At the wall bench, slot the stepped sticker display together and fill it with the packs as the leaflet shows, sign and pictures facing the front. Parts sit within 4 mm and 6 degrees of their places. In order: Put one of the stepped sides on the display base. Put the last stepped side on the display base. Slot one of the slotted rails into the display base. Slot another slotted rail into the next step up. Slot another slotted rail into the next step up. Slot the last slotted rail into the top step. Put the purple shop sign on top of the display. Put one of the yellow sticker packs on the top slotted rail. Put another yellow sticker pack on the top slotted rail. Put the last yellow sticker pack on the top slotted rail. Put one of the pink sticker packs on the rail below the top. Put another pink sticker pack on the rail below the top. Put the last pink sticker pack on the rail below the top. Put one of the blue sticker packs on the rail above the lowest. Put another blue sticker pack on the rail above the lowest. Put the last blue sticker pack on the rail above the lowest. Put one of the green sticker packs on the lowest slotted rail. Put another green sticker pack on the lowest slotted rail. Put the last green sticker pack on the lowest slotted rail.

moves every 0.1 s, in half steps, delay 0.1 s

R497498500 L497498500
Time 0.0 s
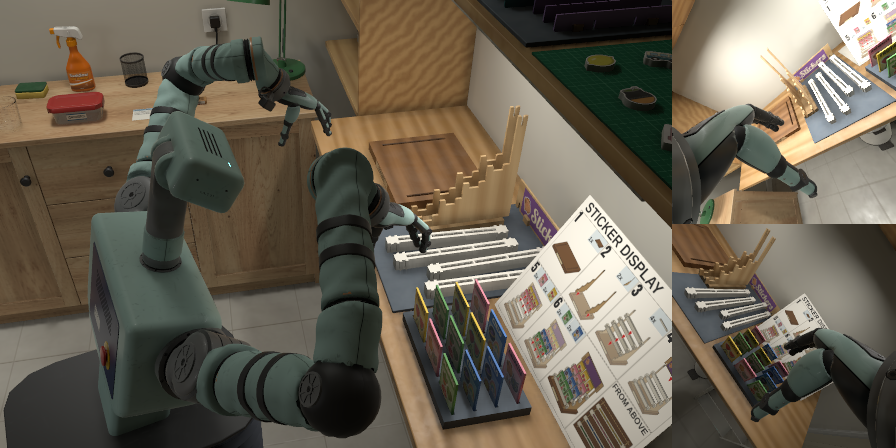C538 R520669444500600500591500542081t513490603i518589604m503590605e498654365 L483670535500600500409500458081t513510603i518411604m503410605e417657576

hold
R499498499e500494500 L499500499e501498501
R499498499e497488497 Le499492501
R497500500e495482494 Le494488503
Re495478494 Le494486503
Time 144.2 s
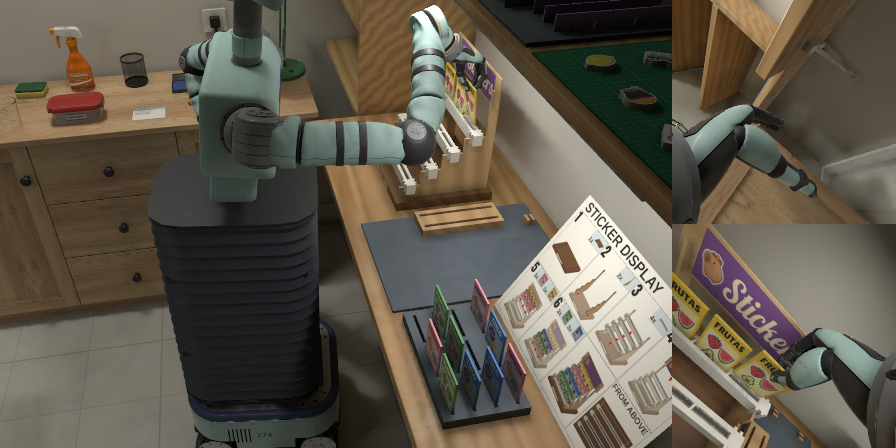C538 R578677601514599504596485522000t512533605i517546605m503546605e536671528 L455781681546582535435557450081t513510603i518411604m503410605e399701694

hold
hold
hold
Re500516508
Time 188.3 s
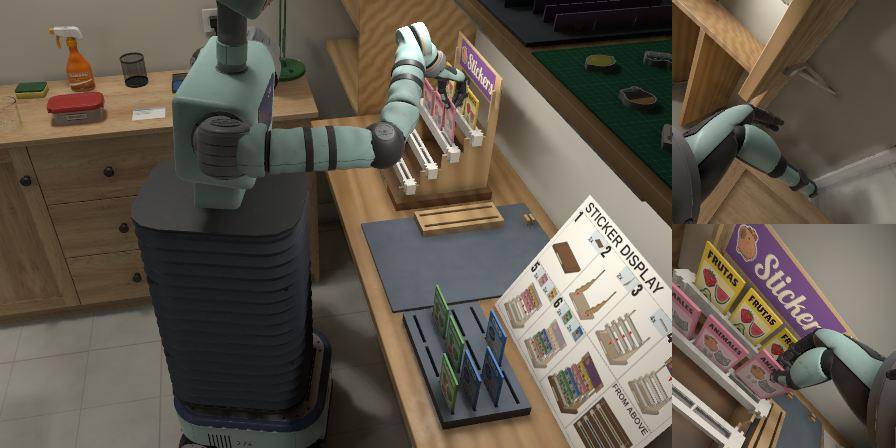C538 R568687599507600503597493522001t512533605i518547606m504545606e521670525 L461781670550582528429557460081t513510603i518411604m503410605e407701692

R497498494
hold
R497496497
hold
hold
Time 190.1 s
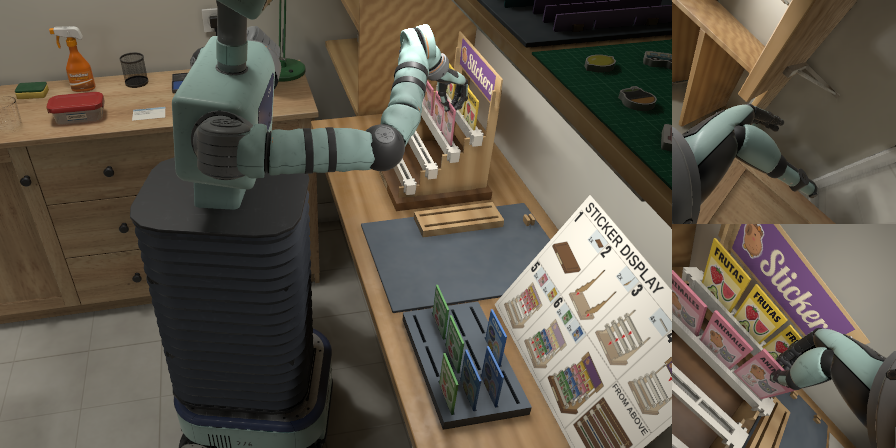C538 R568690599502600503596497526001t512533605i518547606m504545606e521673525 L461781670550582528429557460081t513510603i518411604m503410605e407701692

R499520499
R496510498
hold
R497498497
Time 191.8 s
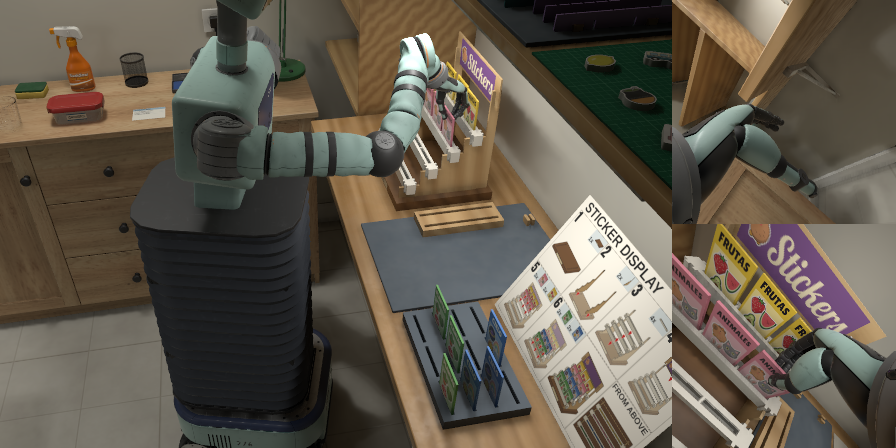C538 R568694599502600503596497526011t512527605i518551606m504551606e521675525 L462781670550582528429557460081t513510603i518411604m503410605e407701692

hold
hold
Ri500499500
R499496499
R499484499
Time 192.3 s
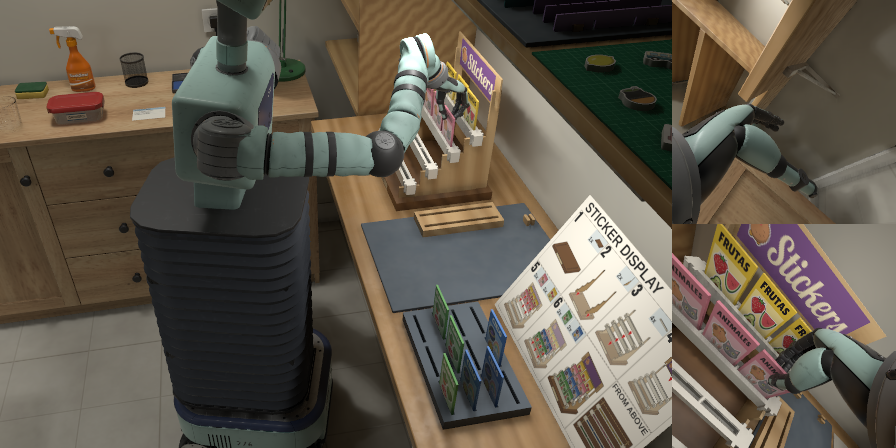C538 R568694599502600503596497526011t512528605i518551606m504551606e521675525 L461781670550582528429557460081t513510603i518411604m503410605e407701692

R497470497
R496460490
R495458477
R494472446
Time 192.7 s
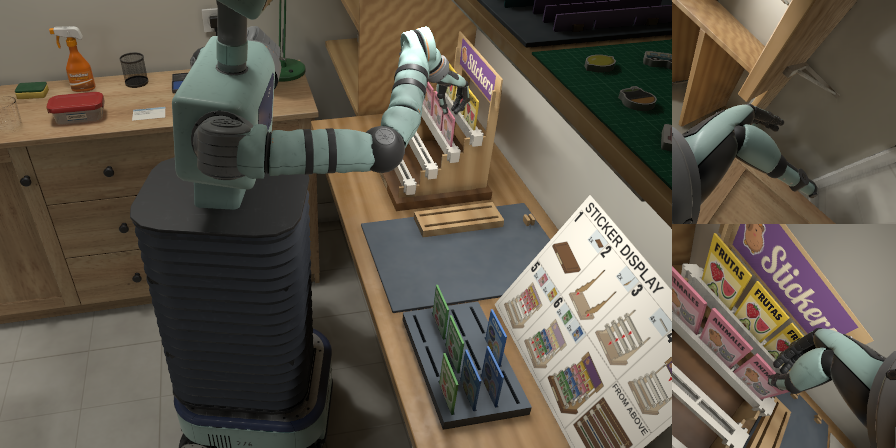C538 R568688598502600503597497526010t512528605i518550606m504551606e521670523 L462781670550582528429557460081t513510603i518411604m503410605e407701692

R491488416
R491498395
R489504388
R488508386e479526406
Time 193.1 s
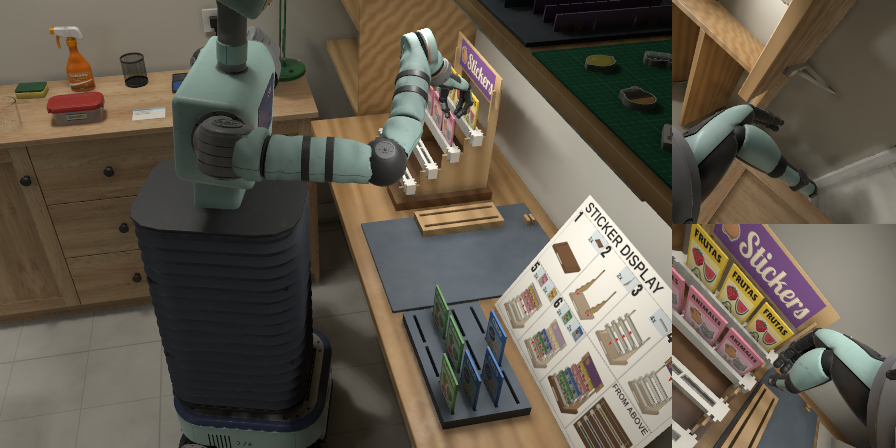C538 R566686579503600504596496526010t512528605i518550606m504551606e520674504 L462781670550582528429557460081t513510603i518411604m503410605e407701692

R488508386e471528410
R489510388499502501500
R489510388
R489512388499502501500
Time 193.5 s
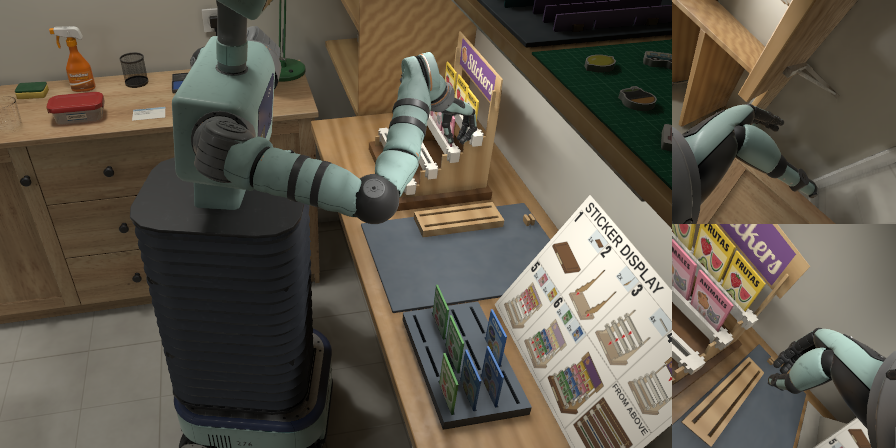C538 R565689555503600504597496525010t512528605i518550606m504551606e512679484 L461781670550582528429557460081t513510603i518411604m503410605e408701692

R490514385497502500500e448524423
R488514386499502499500e442526428
R489514388499504499500e438522432
R489514388e436518439
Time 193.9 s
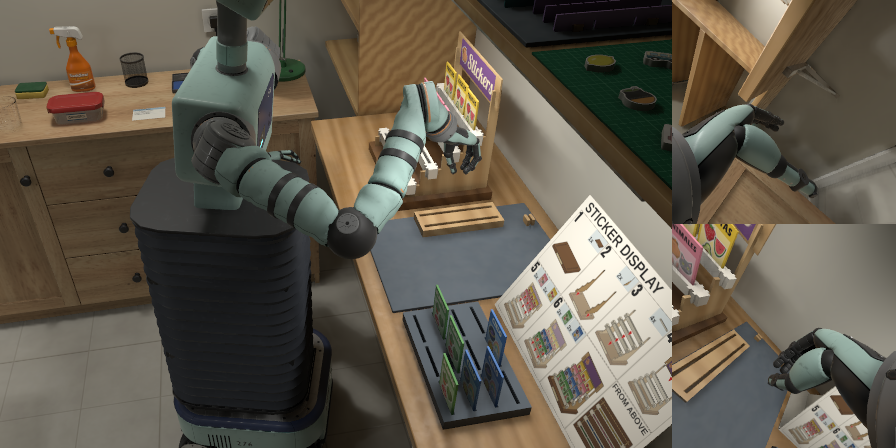C538 R563692530504600503597495524010t512528605i518550606m504551606e499684467 L462781670550582528429557460081t513510603i518411604m503410605e408701692

R488516389e434518446
R489516391499504499500e434516452
R489516391e434514457
R489518391e438514465
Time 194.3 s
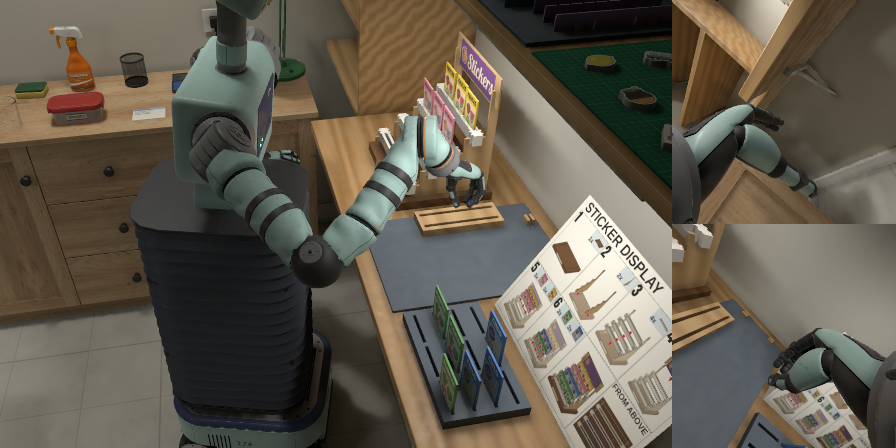C538 R561696506505600503597494522010t512528605i518550606m504551606e484689456 L461781670550582528429557460081t513510603i518411604m503410605e408701692

R491518392499504499500e440512470
R491520392e445512475
R491518392497504500500e451510479
R491520392e457510485
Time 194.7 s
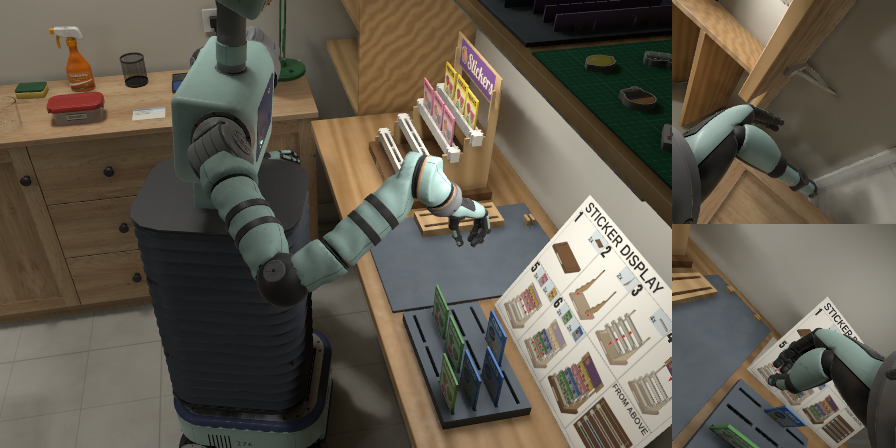C538 R559700484506600503598494520010t512528605i518550606m504551606e475691452 L461781670550582528429557460081t513510603i518411604m503410605e408701692

R489520393499502499500e462510488
R489522393499504499500e469512493
R492522393
R492522393499502499500
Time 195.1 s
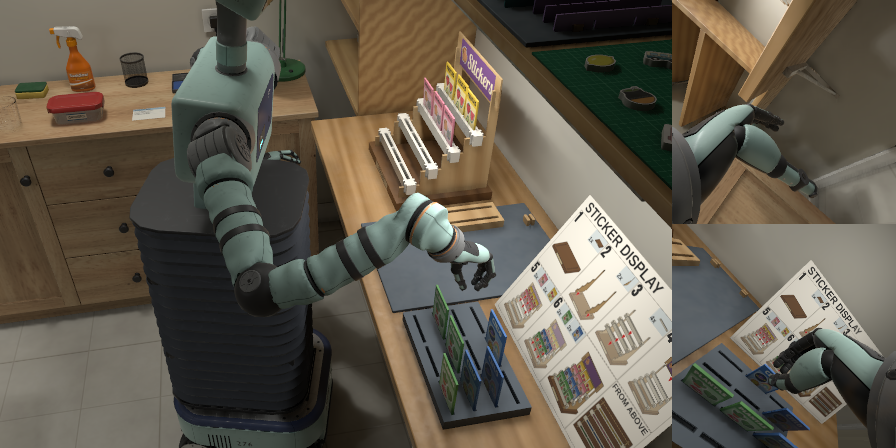C538 R557705460506600502598493518010t512528605i518550606m504551606e466693449 L461781670550582528429557460081t513510603i518411604m503410605e408701692

R492524396
R493528409
R493532428
R496530457
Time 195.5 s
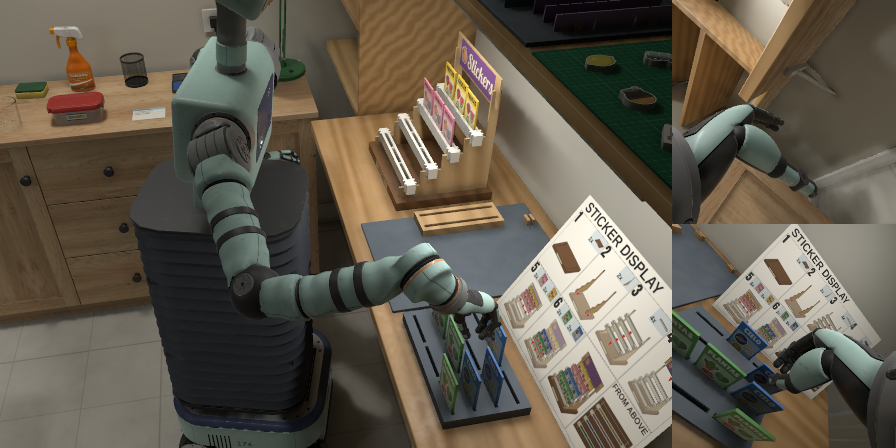C538 R556712437507600503598493518010t512528605i518550606m504551606e465694449 L461781670550582528429557460081t513510603i518411604m503410605e408701692

R499524487
R500514500
R500502503497500500500
hold
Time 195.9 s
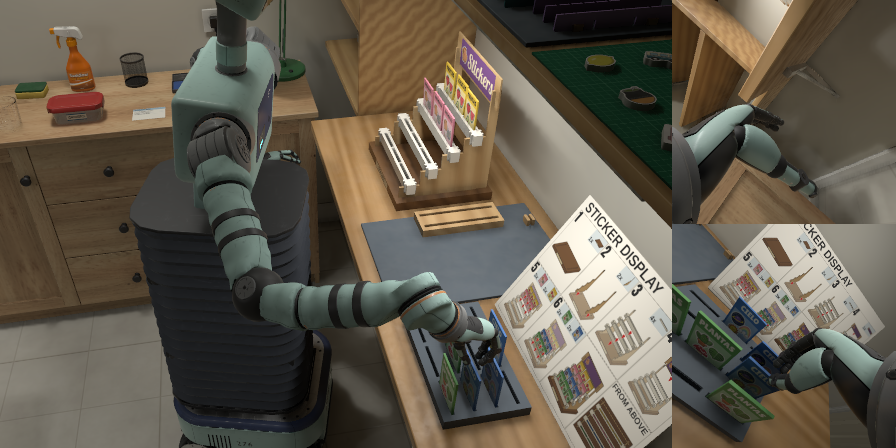C538 R555718431507600502598493518010t512528605i518550606m504551606e465696450 L461781670550582528429557460081t513510603i518411604m503410605e408701692

hold
hold
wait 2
R500496506
hold
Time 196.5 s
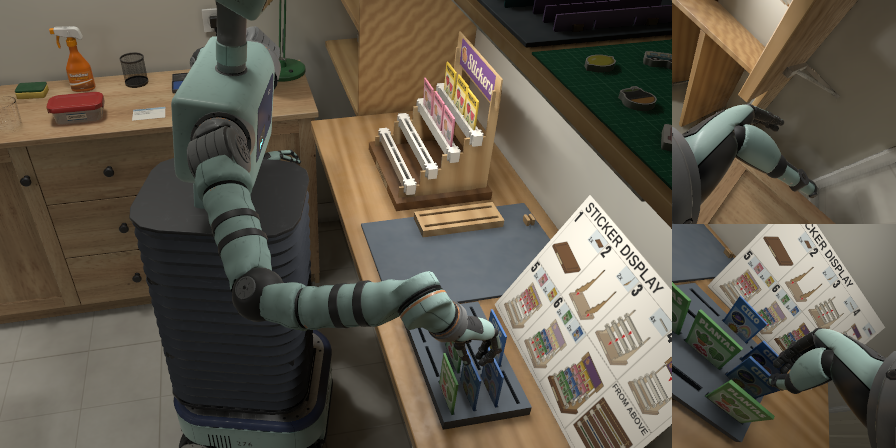C538 R556718432507600501598493518010t512528605i518550606m504551606e465696450 L461781670550582528429557460081t513510603i518411604m503410605e408701692

hold
hold
R501510501t500498500i500503500m500502500
R501524501
R500530503
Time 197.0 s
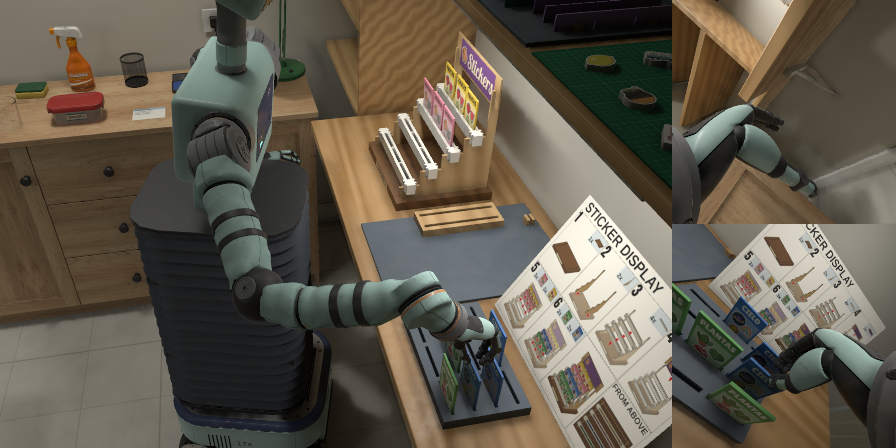C538 R556720432507600501598493518012t512527605i518552606m504552606e465698450 L461781670550582528429557460081t513510603i518411604m503410605e408701692

R499530501
R499516501
R499502501
hold
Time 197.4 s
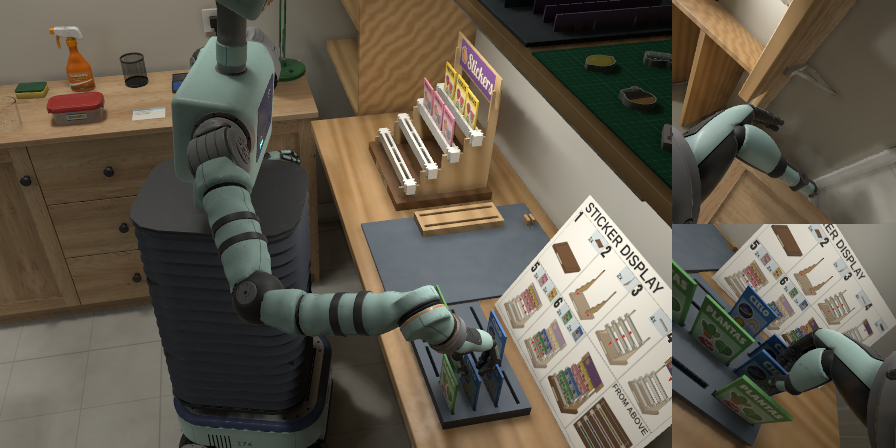C538 R556725432507600501598493518015t512526605i518553606m504553606e465700451 L461781670550582528429557460081t513510603i518411604m503410605e408701692

hold
Rt501505500i500498500m499497500
hold
Rt501505499i500498500
Rt501506499i500498500m500497500
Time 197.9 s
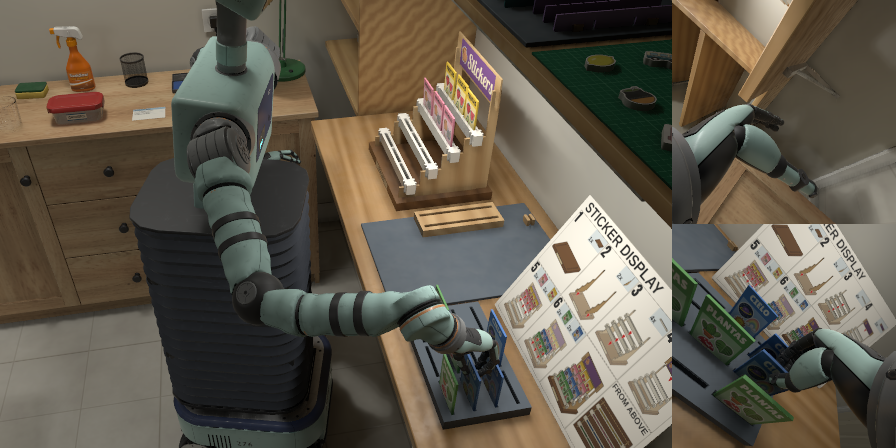C538 R556725432507600501598493518009t513530605i518552606m503550606e465700451 L461781670550582528429557460081t513510603i518411604m503410605e408701692

Ri500498500
Ri500498500m501497500
Ri500498500m501496499
Rt500502499i500498500
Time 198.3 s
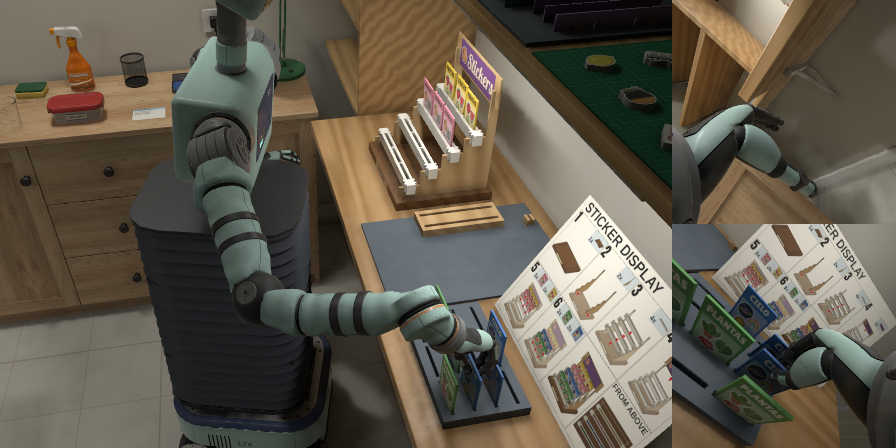C538 R556725432507600501598493518002t514534604i518549606m504548606e465700451 L461781670550582528429557460081t513510603i518411604m503410605e408701692

Rt499502499i500498500m500495498
Rt499503499i500497500
Rt499504499m500495498
Rt499506498i500498499
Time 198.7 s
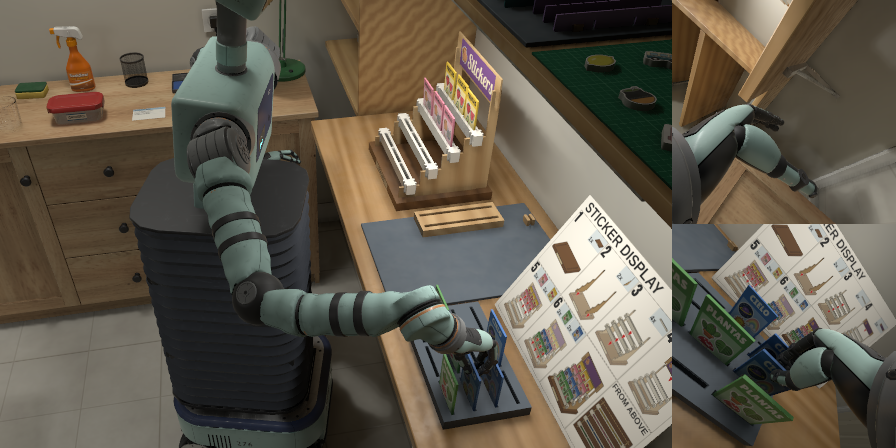C538 R556725432507600501598493518001t513533604i518547606m504546606e465700451 L461781670550582528429557460081t513510603i518411604m503410605e408701692

Rt499507498i500500499m500496498
Re495482491
Re484460479
R499496501e484448477
Re487448480
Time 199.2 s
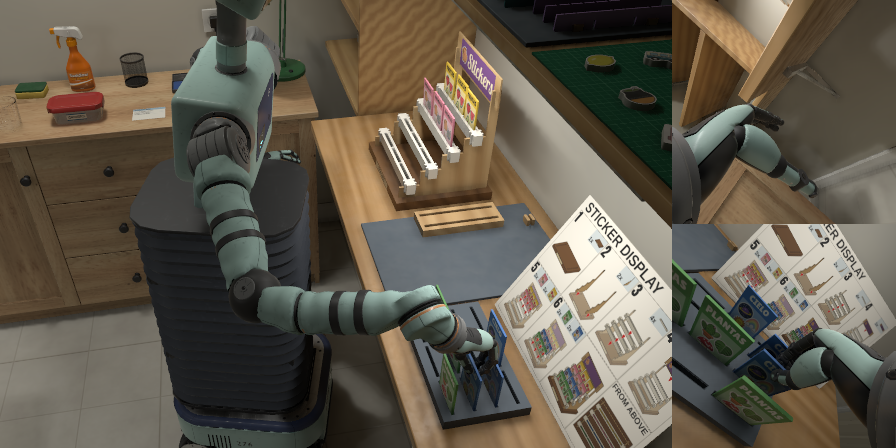C538 R556725432507600501598493518001t512534604i518548605m503547606e463695449 L461781670550582528429557460081t513510603i518411604m503410605e408701692

Re489446483
Re494454487
hold
hold
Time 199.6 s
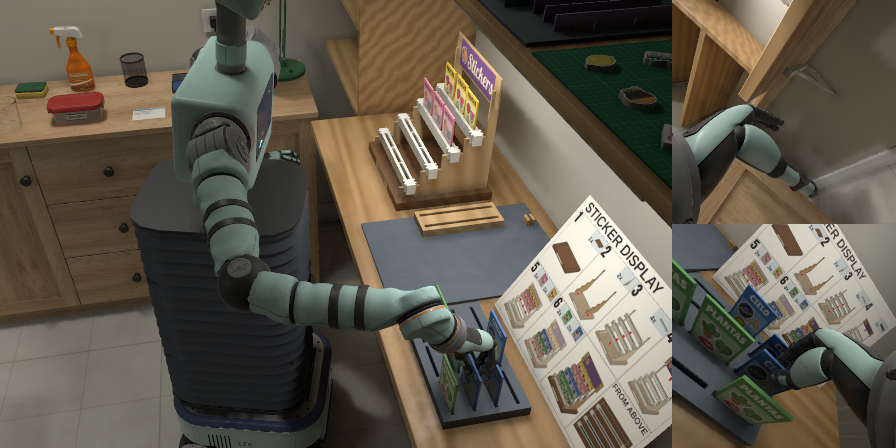C538 R556725432507600501598493518001t512534604i518548605m503547606e461684445 L461781670550582528429557460081t513510603i518411604m503410605e408701692

hold
R499484501
R499466501
R499446501501500501500
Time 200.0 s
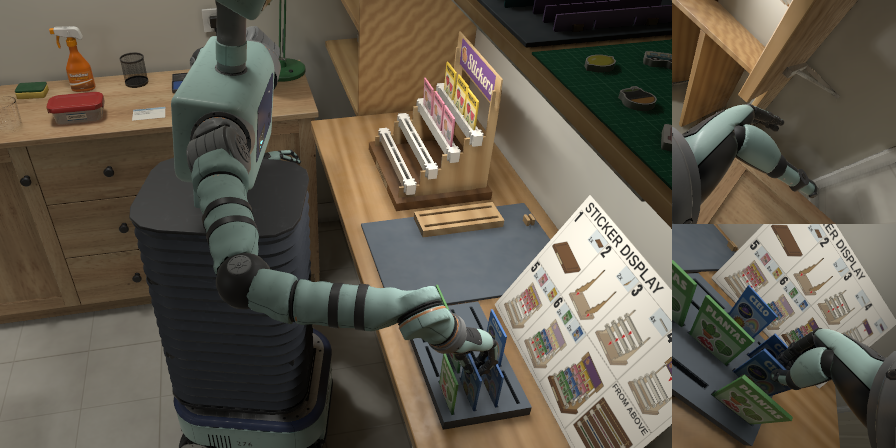C538 R556724432507600501598493518001t512534604i518548605m503547606e461683445 L461781670550582528429557460081t513510603i518411604m503410605e408701692

R499430501
R500422503
R498422504
R498420515
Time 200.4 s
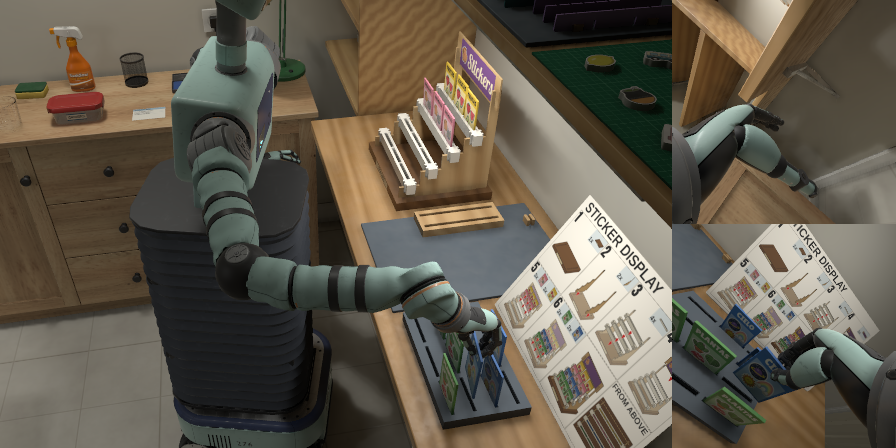C538 R556711432507600502598493518000t513534604i518549606m503546605e461677444 L461781670550582528429557460081t513510603i518411604m503410605e408701692

R497420530
R495438559
R492458586
R488478600
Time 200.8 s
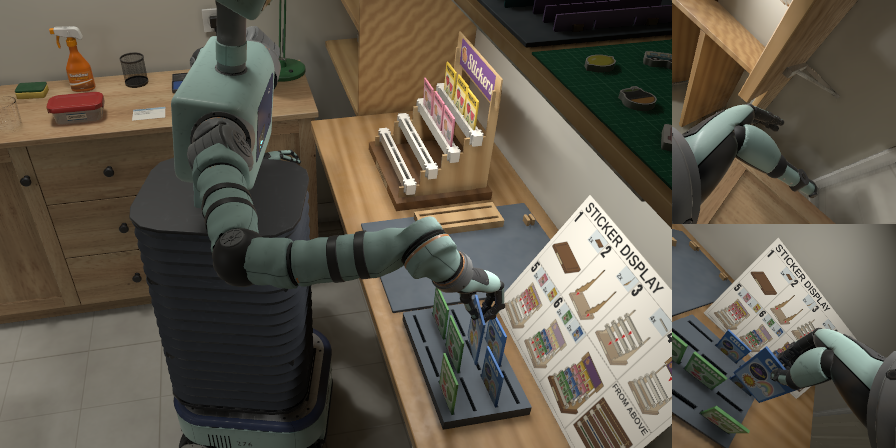C538 R555695439507600501598493517000t513534604i518549606m503546605e460669444 L461781670550582528429557460081t513510603i518411604m503410605e408701692

R490490607
R491498609
R492500610503498500500
R494502609503496500500
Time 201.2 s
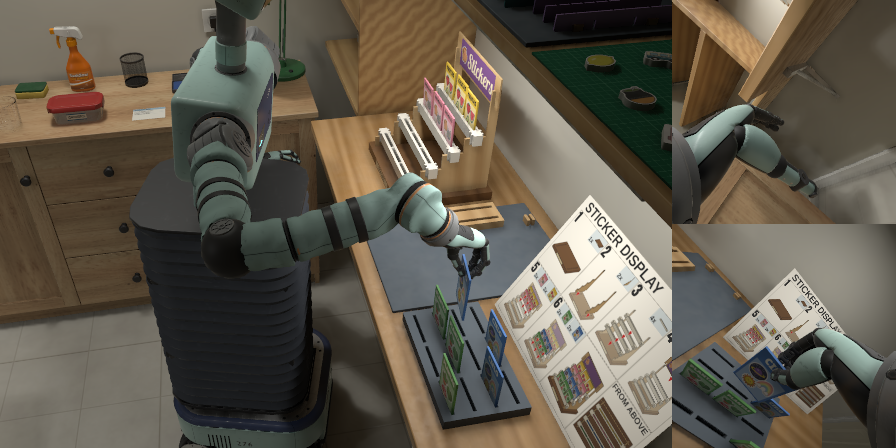C538 R553693464507600501598493517000t513534604i518549606m503546605e458665443 L461781670550582528429557460081t513510603i518411604m503410605e407701692

R495502610
R497502609503496500500
R497502609
R497504609
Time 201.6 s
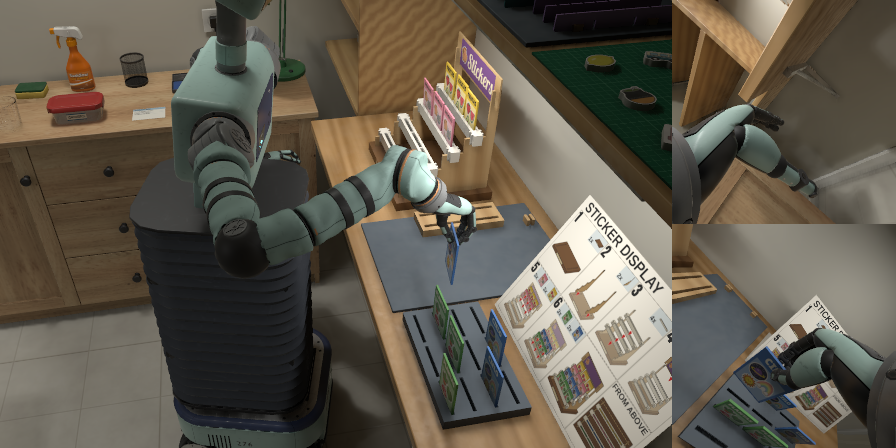C538 R552694488506600502598493519000t513534604i518549606m503546605e467668445 L461781670550582528429557460081t513510603i518411604m503410605e408701692

R498504607
R498504607
R498504607
R498504607
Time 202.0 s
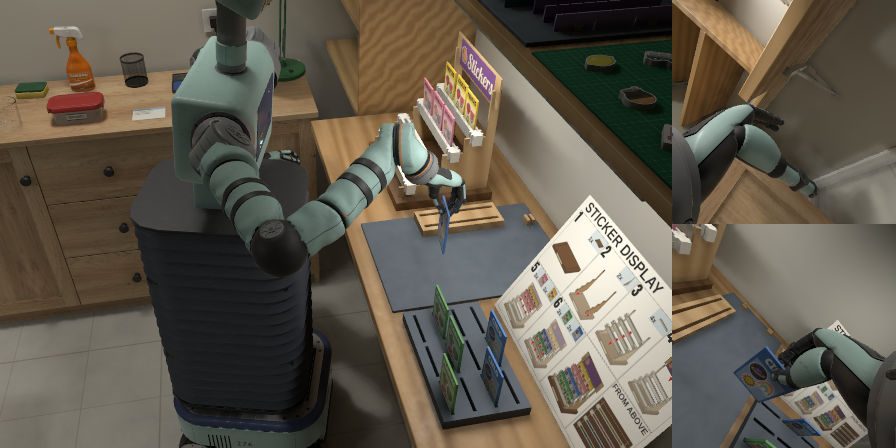C538 R552696512507600502598493520000t513534604i518549606m503546605e482671452 L461781670550582528429557460081t513510603i518411604m503410605e408701692

R498504605
R499504606
R499506606
R498504599
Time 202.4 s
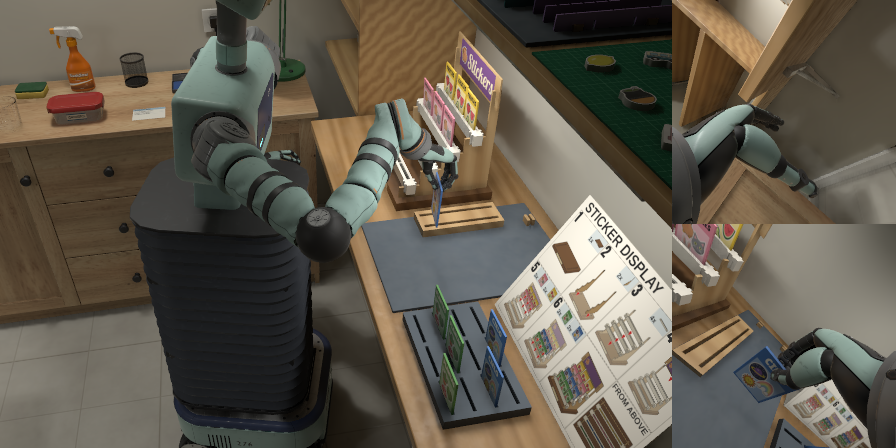C538 R552697533506600502598493520000t513534604i518549606m503546605e495672461 L461781670550582528429557460081t513510603i518411604m503410605e408701692

R497504589e557508565
R497506565
R498506537
R497500514
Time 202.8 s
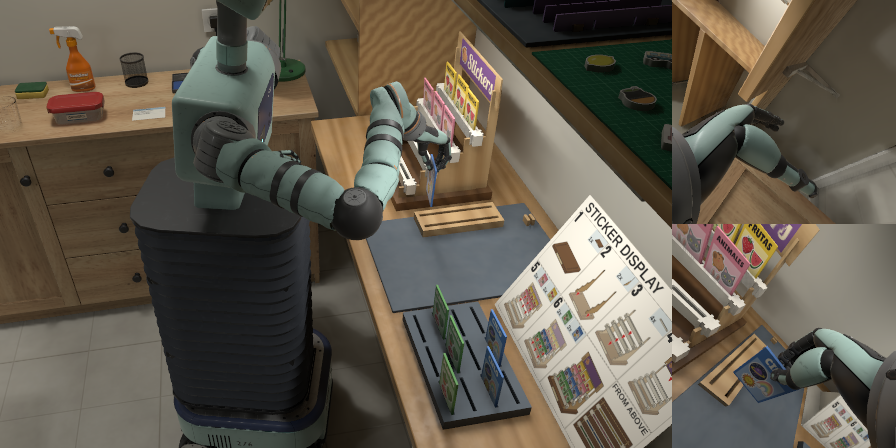C538 R552699552506600502598493520000t513534604i518549606m503546605e507673475 L462781670550582528429557460081t513510603i518411604m503410605e408701692

R497498503
hold
hold
hold
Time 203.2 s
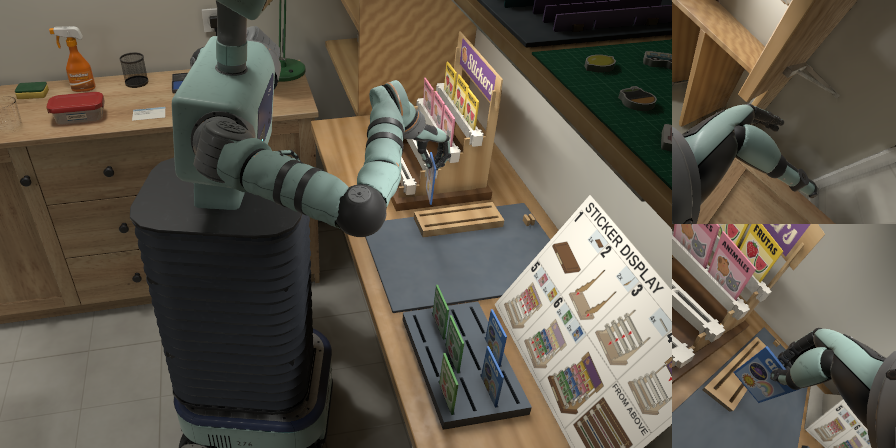C538 R552700554507600503598493520000t513534604i518549606m503546605e509674477 L461781670550582528429557460081t513510603i518411604m503410605e408701692

hold
R497498497
R496498496
hold
hold
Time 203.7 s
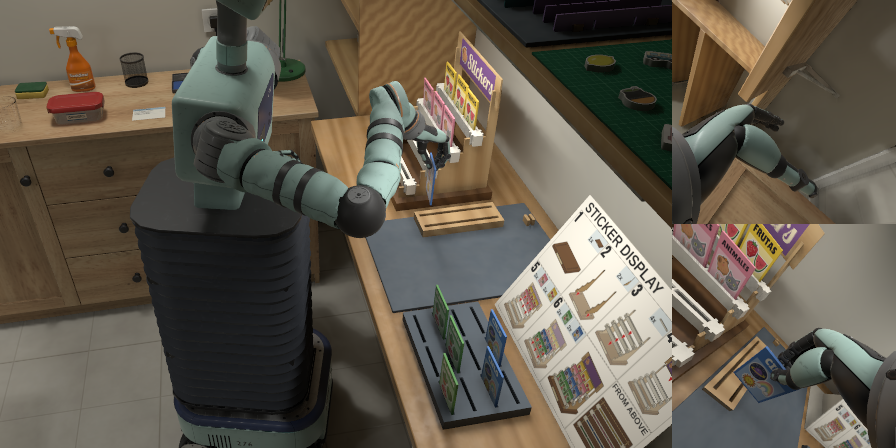C538 R552700553507600503598493520000t513534604i518549606m503546605e508674476 L461781670550582528429557460081t513510603i518411604m503410605e408701692

hold
Re497478494
Re495436488
Re492410491
Re489404497
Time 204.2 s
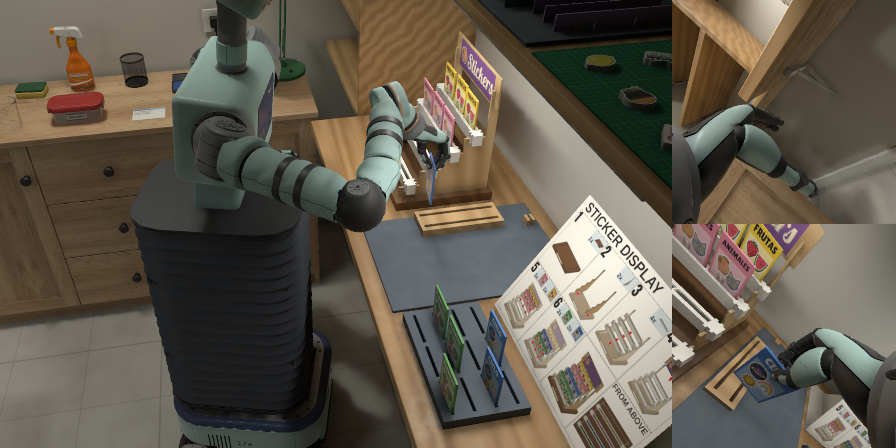C538 R552700554507600503598493520000t513534604i518549606m503546605e507662475 L462781670550582528429557460081t513510603i518411604m503410605e408701692

Re486406502
Re485410511 Le500500500
Re482410516
Re482414525
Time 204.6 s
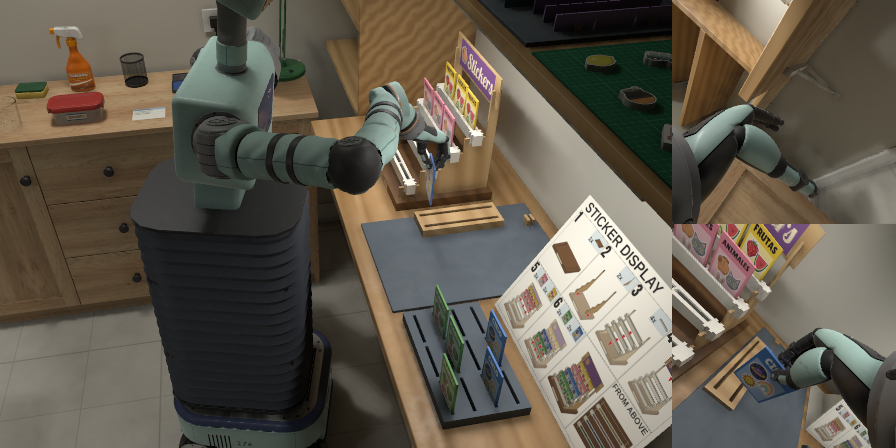C538 R552700554507600503598493520000t513534604i518549606m503546605e504642478 L461781670550582528429557460081t513510603i518411604m503410605e408701692

Re480416532
Re482428533
hold
hold
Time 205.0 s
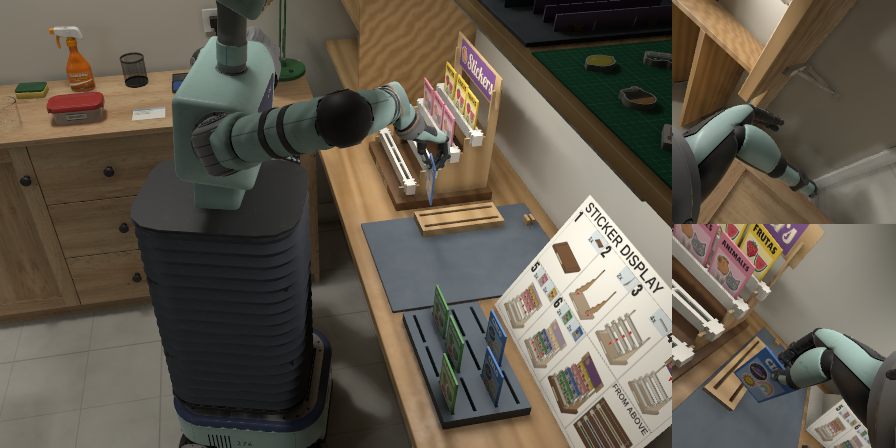C538 R552700554507600503598493520000t513534604i518549606m503546605e501628483 L461781670550582528429557460081t513510603i518411604m503410605e408701692

hold
hold
Re506520489
Re511542476
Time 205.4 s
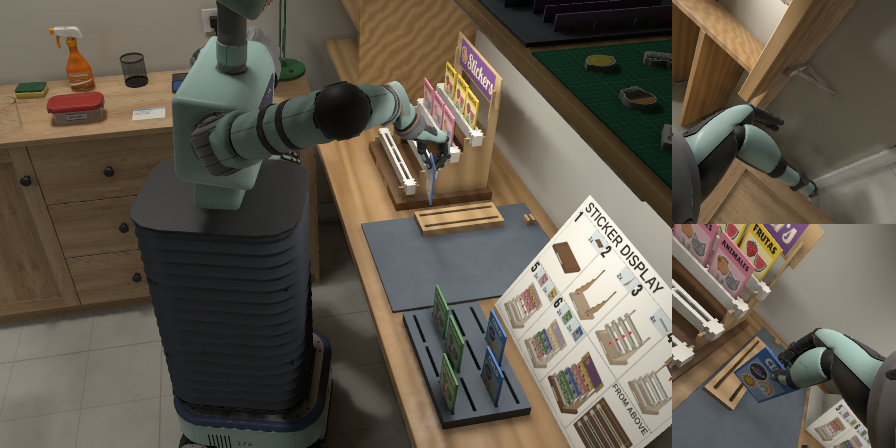C538 R552700553507600503598493520000t513534604i518549606m503546605e501628483 L462781670550582528429557460081t513510603i518411604m503410605e408701692

Re512552475
Re512558475
hold
hold
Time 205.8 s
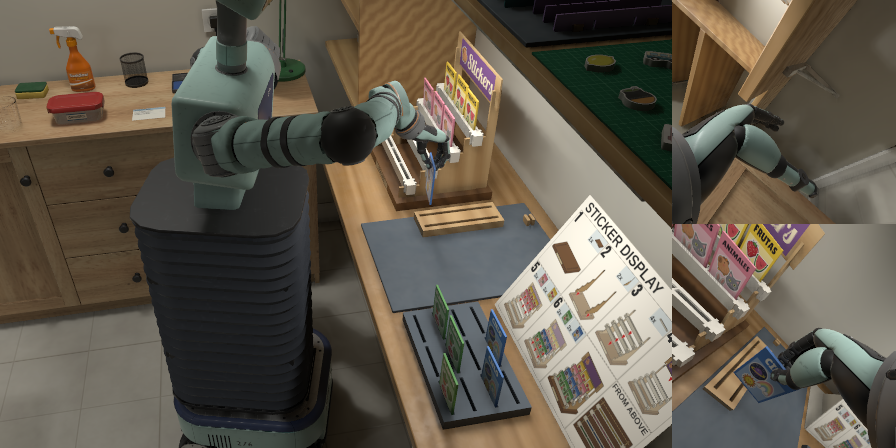C538 R552700553506600503598493520000t513534604i518549606m503546605e504640478 L461781670550582528429557460081t513510603i518411604m503410605e408701692

hold
R495494510
R496490525
R495490551
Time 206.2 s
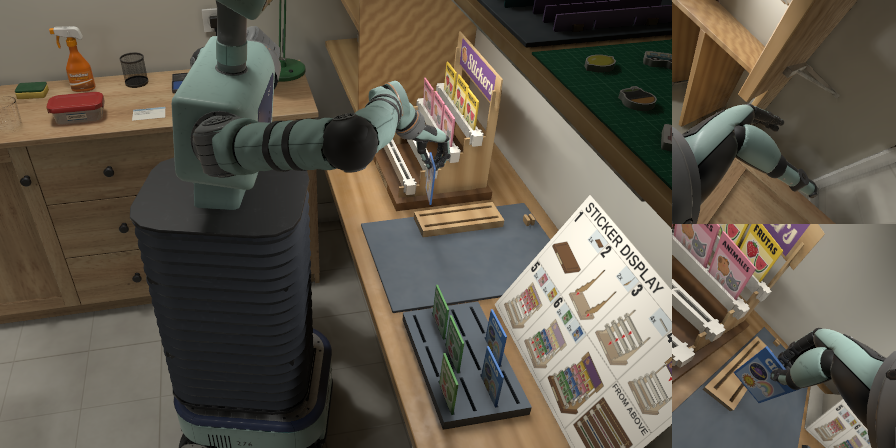C538 R552699555507600503598493520000t513534604i518549606m503546605e505639480 L461781670550582528429557460081t513510603i518411604m503410605e408701692

R491490576
R489490592500504500500
R490488599501508499500
R490486601501508499500
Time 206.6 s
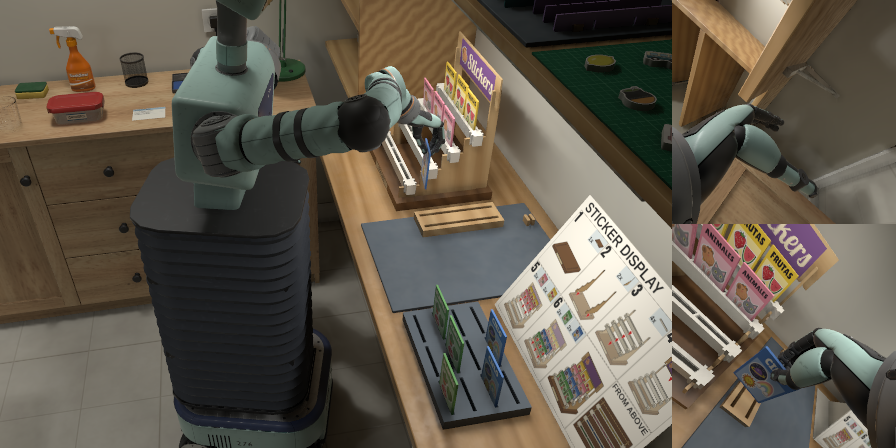C538 R550698572506600502598493518000t513534604i518549606m503546605e512636498 L462781670550582528429557460081t513510603i518411604m503410605e408701692

R487486601501508499500
R486484600501508499500
R487482596501508499500
R487480590501506499500
